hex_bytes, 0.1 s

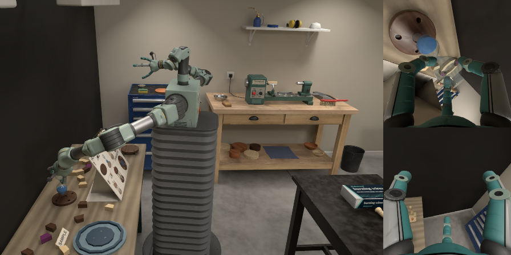R -355 428 2241, -95 19 27, 31 29 90, 142, tips 0 -82 147, 71 41 147, -71 41 147. L -663 858 1429, -43 72 54, -90 -36 -24, 48, tips 0 32 146, 27 -15 146, -28 -16 146. Base. Camera 1014, 1 37 93, 100 -4 0

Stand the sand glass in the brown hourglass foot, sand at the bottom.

80080080080080080000080080080080080080080080080082F7D782C80980A7FEC4A800800800800800800800800800800800800
